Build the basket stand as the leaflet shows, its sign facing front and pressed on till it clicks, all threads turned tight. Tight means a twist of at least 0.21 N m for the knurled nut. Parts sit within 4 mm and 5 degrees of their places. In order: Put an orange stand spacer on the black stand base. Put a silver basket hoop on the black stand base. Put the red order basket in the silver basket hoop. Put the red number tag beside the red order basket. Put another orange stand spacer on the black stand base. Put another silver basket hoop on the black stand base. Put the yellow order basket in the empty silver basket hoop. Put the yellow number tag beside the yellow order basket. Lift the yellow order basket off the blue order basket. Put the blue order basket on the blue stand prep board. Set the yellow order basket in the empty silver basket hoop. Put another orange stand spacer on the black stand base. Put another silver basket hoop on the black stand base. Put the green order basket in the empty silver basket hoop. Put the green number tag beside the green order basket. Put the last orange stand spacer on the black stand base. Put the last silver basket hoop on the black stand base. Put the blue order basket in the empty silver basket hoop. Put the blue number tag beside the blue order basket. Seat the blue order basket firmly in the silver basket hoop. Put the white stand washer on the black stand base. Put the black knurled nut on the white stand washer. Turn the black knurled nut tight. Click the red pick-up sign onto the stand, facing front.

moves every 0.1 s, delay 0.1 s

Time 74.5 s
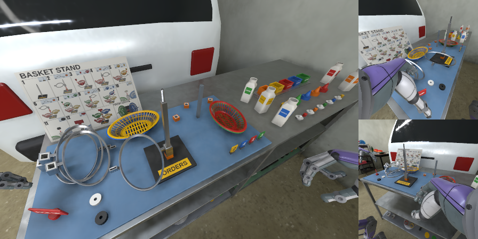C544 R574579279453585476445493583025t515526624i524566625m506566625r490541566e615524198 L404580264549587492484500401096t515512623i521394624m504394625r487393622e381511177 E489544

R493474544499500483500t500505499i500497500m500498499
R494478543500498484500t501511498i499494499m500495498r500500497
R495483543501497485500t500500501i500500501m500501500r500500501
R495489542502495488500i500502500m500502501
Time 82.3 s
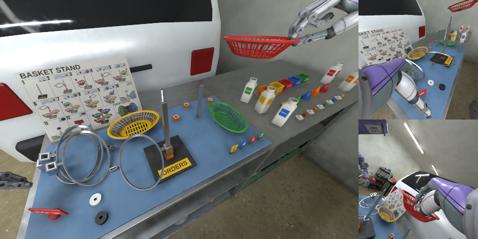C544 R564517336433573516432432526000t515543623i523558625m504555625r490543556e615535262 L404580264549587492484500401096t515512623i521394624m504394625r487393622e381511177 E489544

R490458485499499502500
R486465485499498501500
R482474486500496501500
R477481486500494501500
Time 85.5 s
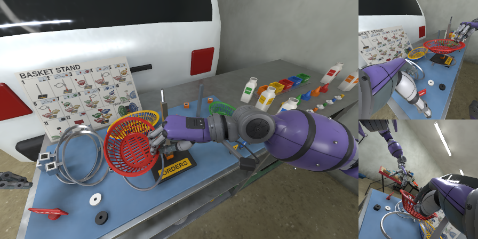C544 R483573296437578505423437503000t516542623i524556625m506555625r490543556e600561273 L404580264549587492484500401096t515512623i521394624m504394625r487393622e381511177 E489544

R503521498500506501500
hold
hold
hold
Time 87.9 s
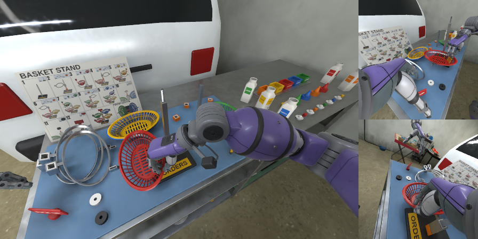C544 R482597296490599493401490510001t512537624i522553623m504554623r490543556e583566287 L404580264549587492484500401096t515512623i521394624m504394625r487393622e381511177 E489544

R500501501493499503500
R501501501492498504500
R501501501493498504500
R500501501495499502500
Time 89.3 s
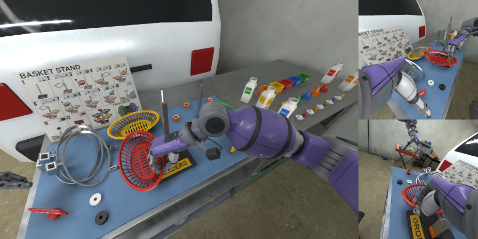C544 R482597296484597481402485509005t513535624i522555623m504556623r490543556e584567286 L404580264549587492484500401096t515512623i521394624m504394625r487393622e381511177 E489544

Rt501487500i501514502m501513502r500499505
Rt502489500r500499505
Rt502493500m502508501r500499505
Rt501498500r500499505
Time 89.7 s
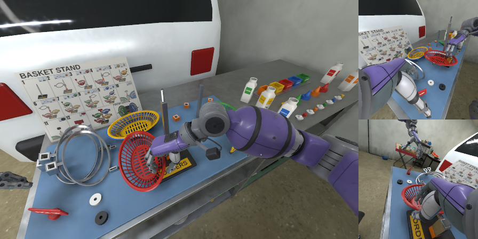C544 R482597296484597481402485509027t514525624i523567625m505567625r490542560e584567286 L404580264549587492484500401096t515512623i521394624m504394625r487393622e381511177 E489544

Rt500505500i501498500m501499500r500498505
R501494501t500506500i500496500m501496500
R502487502i500496500
R503476502500499501500t500501500i500499500m500501500e503487506
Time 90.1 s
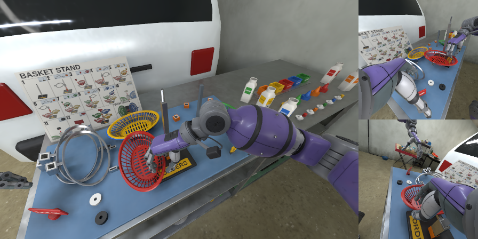C544 R482595296484597481402485509024t515527624i524567625m506567625r490540566e584566286 L404580264549587492484500401096t515512623i521394624m504394625r487393622e381511177 E489544

R504466501500496502500t501507498i500496499m500498499r500500499
R505458497499492504500t501500500i500499500m500500501r500500501
R504454493499488507500t501505499i500497500m500497500r500500499
R504451490499485508500t501508498i499496499m500495499r500500497
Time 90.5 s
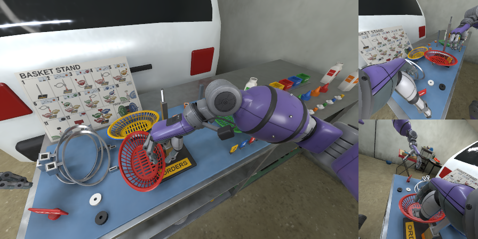C544 R484579296481596479402480501019t516531624i524564625m506566625r490540566e585560289 L404580264549587492484500401096t515512623i521394624m504394625r487393622e381511177 E489544

R503449488499483509500t499498501i500501500m500499500r500501500
R501451490498484508500r500500501
R498454494498485506500
R493459501498487502500r500500501e475483520
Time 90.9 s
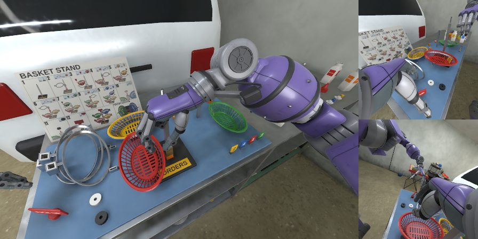C544 R485558291475593473408469478019t515530624i523564625m506565625r490540565e582555293 L404580264549587492484500401096t515512623i521394624m504394625r487393622e381511177 E489544

R489464507498489499500t500499500e469479521
R484470514498491496500e464477521
R479474520499493494500
R473478527500496490500
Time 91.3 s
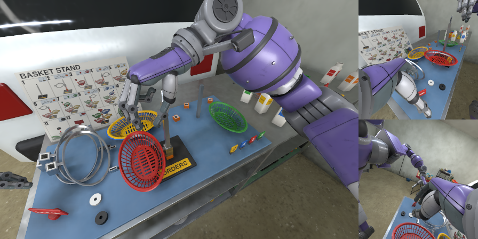C544 R479542295482593467411470464021t515529624i524565625m506565625r490540566e569547302 L404580264549587492484500401096t515512623i521394624m504394625r487393622e381511177 E489544

R470484533500498487500
R470491535500499487500
R473498534501500489500
R478505531502500492500
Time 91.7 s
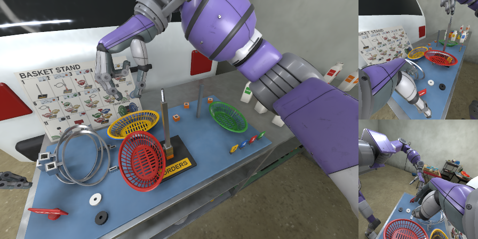C544 R468536309500594465409486461021t515529624i524565625m506565625r490540566e547533308 L404580264549587492484500401096t515512623i521394624m504394625r487393622e381511177 E489544

R484513526503499495500
R491521521503498499500
R498527516503498504500
R506537511504498508500e516524502
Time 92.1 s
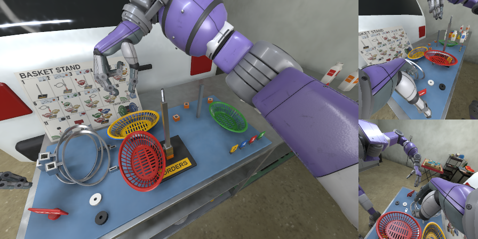C544 R462541319506594468409492459021t515529624i524565625m506565625r490540566e533528308 L404580264549587492484500401096t515512623i521394624m504394625r487393622e381511177 E489544

R512543506504497512500e530534500
R516547502503496514500
R519550500503496515500
R520551500503496516500
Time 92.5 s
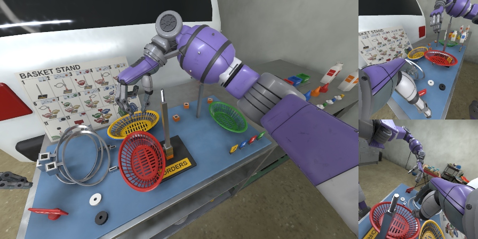C544 R467562322490596473415477453021t515529624i524565625m506565625r490540566e543542307 L404580264549587492484500401096t515512623i521394624m504394625r487393622e381511177 E489544

R519550500503496516500
R516543499502496514500
R512532499502497510500e515521489
R506518500501499505500
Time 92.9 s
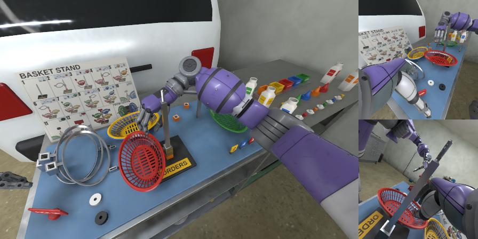C544 R473580322472593475423463448021t515529624i524565625m506565625r490540566e555560301 L404580264549587492484500401096t515512623i521394624m504394625r487393622e381511177 E489544

R502507500
R500501500500500500500
hold
hold
R500503500
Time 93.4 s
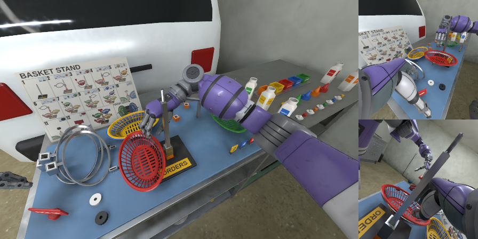C544 R474585322468592476426460446021t515529624i524565625m506565625r490540566e557563299 L404580264549587492484500401096t515512623i521394624m504394625r487393622e381511177 E489544

R500507500
R500513499
R499517499
R499514499
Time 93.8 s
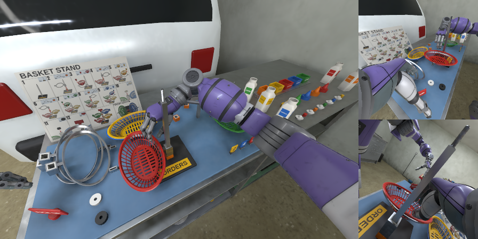C544 R474589321468592476426460447021t515529624i524565625m506565625r490540566e557564299 L404580264549587492484500401096t515512623i521394624m504394625r487393622e381511177 E489544

R499509499
R499507499
R498506499
R499504499
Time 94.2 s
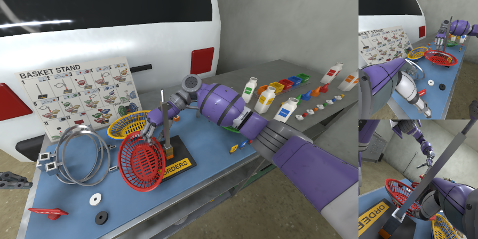C544 R474593321468592476426460447021t515529624i524565625m506565625r490540566e556566298 L404580264549587492484500401096t515512623i521394624m504394625r487393622e381511177 E489544

R499503499
hold
hold
hold
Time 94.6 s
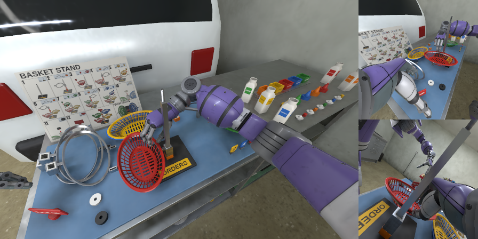C544 R474594321468592476426460446021t515529624i524565625m506565625r490540566e556567297 L404580264549587492484500401096t515512623i521394624m504394625r487393622e381511177 E489544

R501498501
R501495501
R502490501
R502486502
R504483506500502500500
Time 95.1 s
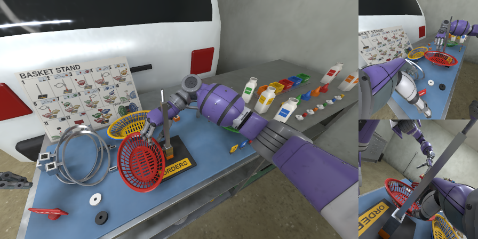C544 R474592321468592476426460447021t515529624i524565625m506565625r490540566e557566298 L404580264549587492484500401096t515512623i521394624m504394625r487393622e381511177 E489544

R507483512500505498500
R513490524501510496500
R519500534502515495500e514488502
R522505537503517495500
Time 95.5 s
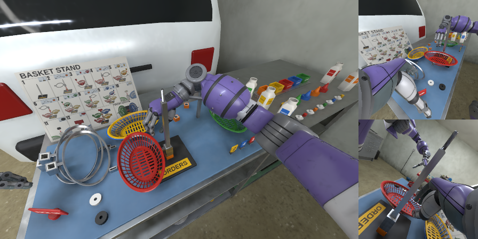C544 R478586327469593479420463453021t515529624i524565625m506565625r490540566e559562299 L404580264549587492484500401096t515512623i521394624m504394625r487393622e381511177 E489544

R523505537503518494500
R523505532502517494500
R525504528501517494500
R529504522501518495500
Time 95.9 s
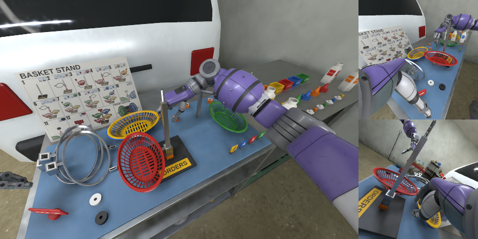C544 R488588343473596490408471474021t515529624i524565625m506565625r490540566e565559299 L404580264549587492484500401096t515512623i521394624m504394625r487393622e381511177 E489544

R531503516501518496500
R533503509501517496500
R536503504500518496500e537496483
R538502498499518497500
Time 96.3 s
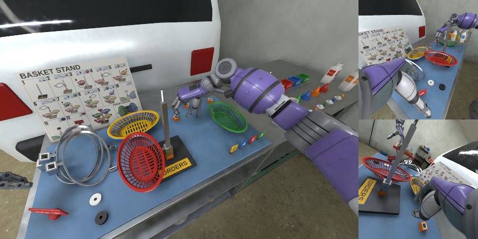C544 R499589351477597497403477497021t515529624i524565625m506565625r490540566e576558295 L404580264549587492484500401096t515512623i521394624m504394625r487393622e381511177 E489544

R541502493499518497500
R541501491499518497500
R542501490499518498500
R542502490499518498500
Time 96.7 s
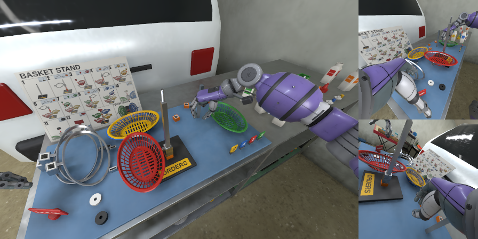C544 R519590349483599502405483527021t515529624i524565625m506565625r490540566e593556285 L404580264549587492484500401096t515512623i521394624m504394625r487393622e381511177 E489544

R542502490499518497500
R541501490498518497500
R541501489498518498500
R542501490499518498500
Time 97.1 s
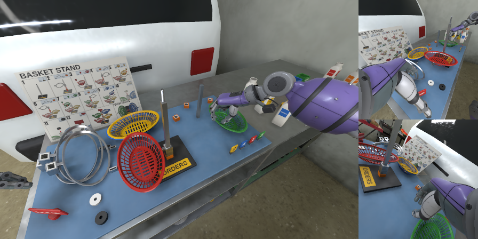C544 R537591344488599504416487553021t515529624i524565625m506565625r490540566e607549271 L404580264549587492484500401096t515512623i521394624m504394625r487393622e381511177 E489544

R543502490499518497500
R541502490498518497500
R541502490498518497500
R542502490499518497500
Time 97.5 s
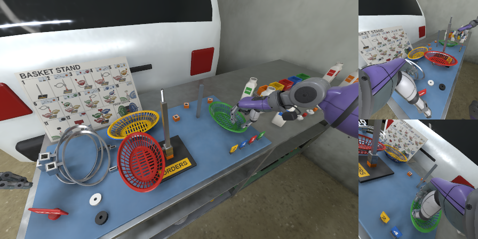C544 R554592340492600505431491571021t515529624i524565625m506565625r490540566e616538258 L404580264549587492484500401096t515512623i521394624m504394625r487393622e381511177 E489544

R540503490499517498500
R528511493499512498500
R514519497499506499500
R506515500
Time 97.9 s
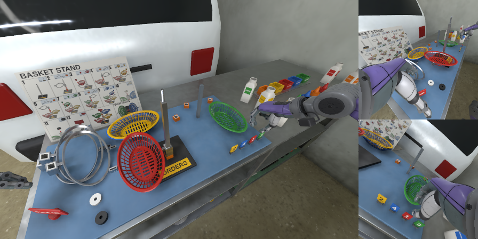C544 R572594336497600505452494588021t515529624i524565625m506565625r490540566e619528250 L404580265549587492484500401096t515512623i521394624m504394625r487393622e381511177 E489544

hold
hold
hold
R499504500t500501500i500499500m500499500
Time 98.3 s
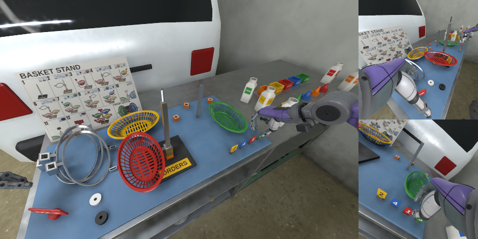C544 R573598336497600505454495589021t515529624i524565625m506565625r490540566e619529250 L404580264549587492484500401096t515512623i521394624m504394625r487393622e381511177 E489544

R499510500
R500516500
R500519500501500500500
R500518500
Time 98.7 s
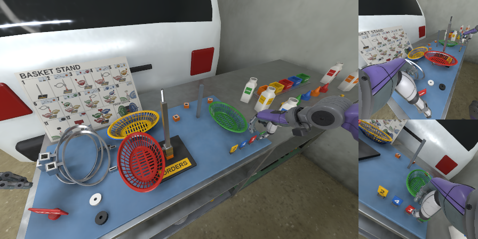C544 R573602336497600504454495589019t515530624i523564625m506564625r490540566e619530250 L404580264549587492484500401096t515512623i521394624m504394625r487393622e381511177 E489544

R500515500
R500510501
R500507501
R500503500
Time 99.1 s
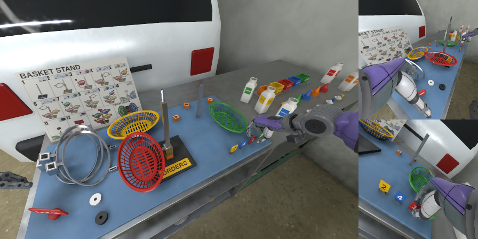C544 R573608336497600505454494588019t515530624i523564625m506564625r490540566e619533252 L404580264549587492484500401096t515512623i521394624m504394625r487393622e381511177 E489544

hold
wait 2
Rt500505500i500496500m500495500
hold
Rt500505500i500495500m500495500
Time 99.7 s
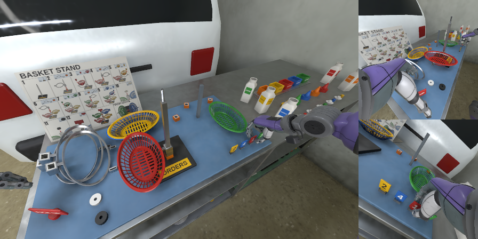C544 R573609336497600505454494589018t515530625i524563625m506563625r490540566e619534252 L404580264549587492484500401096t515512623i521394624m504394625r487393622e381511177 E489544

Rt500505500i500495500m500495500
Rt500505500i500495500m500495500
Rt500505500i500495500m500495500
Rt500505500i500495500m500495500
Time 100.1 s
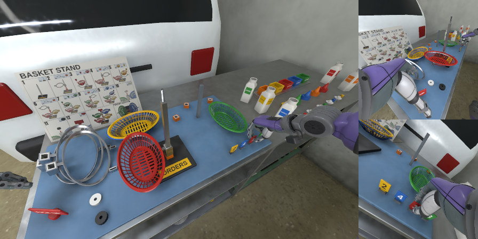C544 R573609336497600505454494589005t515537625i524557625m506556625r490540566e619534252 L404580264549587492484500401096t515512623i521394624m504394625r487393622e381511177 E489544

Rt500500499i500495500m500498500
Rt501508497i499497498m500497498r500500499
Rt502517493i498494497m499494496r500500497
Rt503524491i498492496m499491495
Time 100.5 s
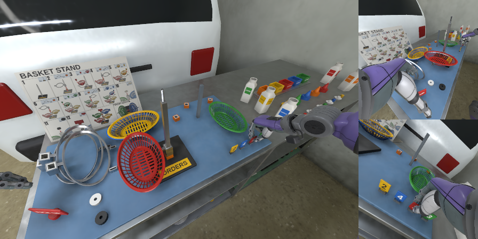C544 R573609336497600505454494589001t515537625i524553626m507554626r490540566e619534252 L404580264549587492484500401096t515512623i521394624m504394625r487393622e381511177 E489544

Rt502522491i498491496r500500497
R500498500t502520492r500500497
R500493500m499490495
R500486500i498490496r500500497
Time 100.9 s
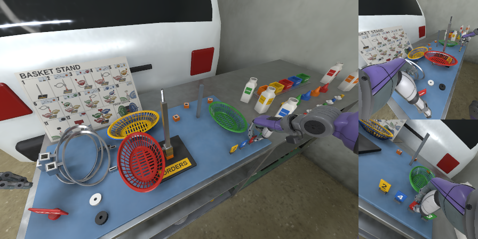C544 R573609336497600505454494589000t515540624i524554625m506554625r490540562e619533252 L404580264549587492484500401096t515512623i521394624m504394625r487393622e381511177 E489544

R500481500
R500480500r500501497
R499484500
R500490501
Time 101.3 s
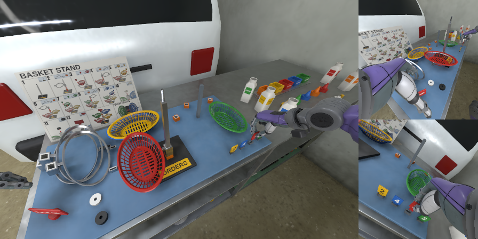C544 R573603336497600505454494589000t515540624i524554625m506554625r490540559e619530250 L404580264549587492484500401096t515512623i521394624m504394625r487393622e381511177 E489544

R500497500r500501498
R500500500
hold
hold
R494491504500499500500
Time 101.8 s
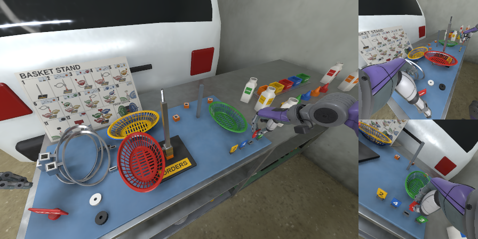C544 R573599336497600505454494589000t515540624i524554625m506554625r490542556e619529250 L404580264549587492484500401096t515512623i521394624m504394625r487393622e381511177 E489544

R487481508499498499500
R479470512499498499500
R473462515499498499500
R470458517499497498500e489517527
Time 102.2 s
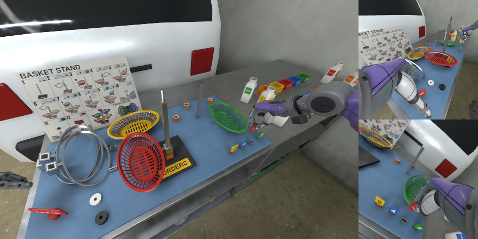C544 R568591339498600504452495588000t515540624i524554625m506554625r490542556e618532253 L404580264549587492484500401096t515512623i521394624m504394625r487393622e381511177 E489544

R470459517499497498500
R469460516499497498500
R467464513498497499500
R465469510498498499500
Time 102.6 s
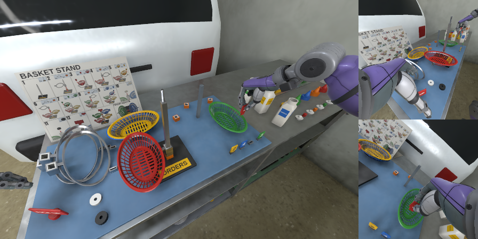C544 R555574346501600503448498585000t515540624i524554625m506554625r490542556e612540267 L404580264549587492484500401096t515512623i521394624m504394625r487393622e381511177 E489544

R461473507498498498500
R458479503497498497500
R456485500496499497500
R453491496496499497500
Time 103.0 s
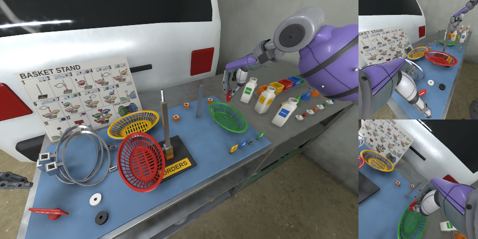C544 R538562349503600499445503584000t515540624i524554625m506554625r490542556e600542283 L404580264549587492484500401096t515512623i521394624m504394625r487393622e381511177 E489544

R450496493496499497500
R449499491496500497500e464496526
R447501489495500497500e462495524
R447502489495500497500
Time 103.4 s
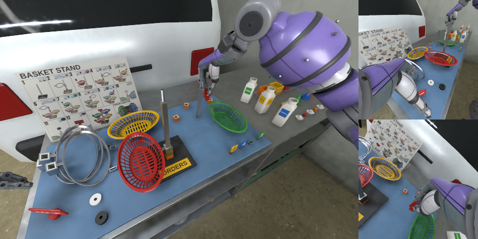C544 R517559347508599492445511583000t515540624i524554625m506554625r490542556e584542296 L404580264549587492484500401096t515512623i521394624m504394625r487393622e381511177 E489544

R447502489495500498500
R449504487496500498500
R450505484497500498500
R454507482
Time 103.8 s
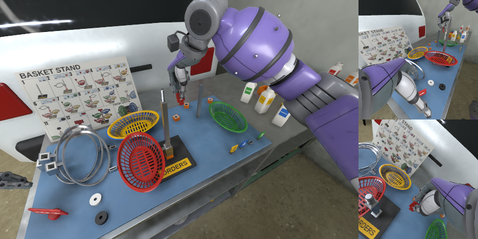C544 R494560341512598485446519582000t515540624i524554625m506554625r490542556e565540304 L404580264549587492484500401096t515512623i521394624m504394625r487393622e381511177 E489544

R456509479500501501500
R458513474501502502500e471505503
R461514471503503503500
R465516468504503504500
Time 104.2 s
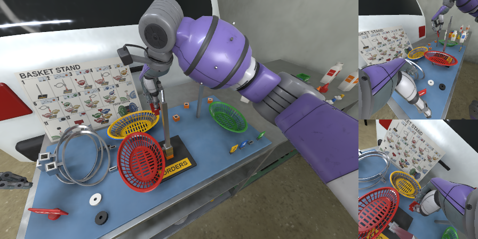C544 R474564332512598484447520583000t515540624i524554625m506554625r490542556e550541307 L404580264549587492484500401096t515512623i521394624m504394625r487393622e381511177 E489544

R467519465505504504500
R469521463506504505500e478513496
R469522461507504505500e478506497
R470523460508504505500e475504497
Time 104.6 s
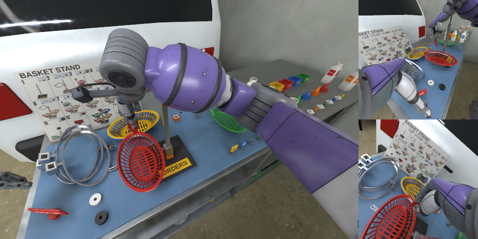C544 R459572317505599491451510587000t515540624i524554625m506554625r490542556e540547306 L404580264549587492484500401096t515512623i521394624m504394625r487393622e381511177 E489544

R472522463507504505500e472510494
R476523468505504505500e473515491
R481524475504503504500
R490515487
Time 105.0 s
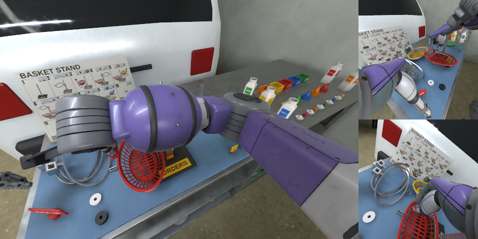C544 R447582302497600502456497590000t515540624i524554625m506554625r490542556e528551304 L404580264549587492484500401096t515512623i521394624m504394625r487393622e381511177 E489544

R496505496501500501500
R500501500
Rt502519492i497489495r500501500
hold
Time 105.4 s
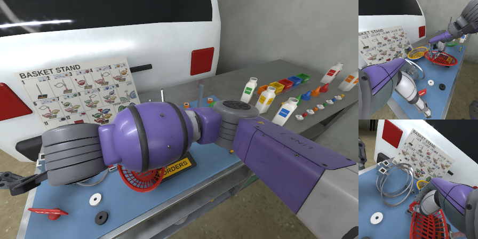C544 R444586298495600504457494590000t515540624i524554625m506554625r490542556e525554302 L404580264549587492484500401096t515512623i521394624m504394625r487393622e381511177 E489544

hold
R500502501500500499500
R501505501
R501507501501500499500
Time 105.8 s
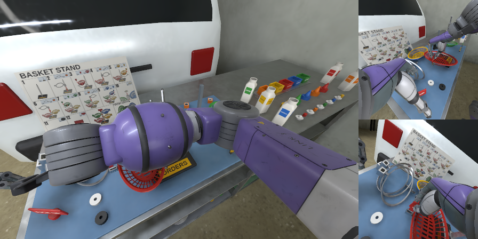C544 R444587298496600504457494590000t515540624i524554625m506554625r490543556e526554302 L404580264549587492484500401096t515512623i521394624m504394625r487393622e381511177 E489544

R501509501
R500510500
R500509500
R500506501
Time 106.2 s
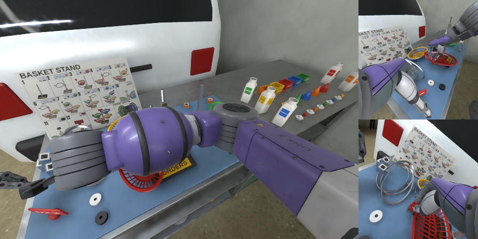C544 R444590298497600505457494590000t515540624i524554625m506554625r490543556e526556302 L404580264549587492484500401096t515512623i521394624m504394625r487393622e381511177 E489544

R500504500
R500502500
R500501500
hold
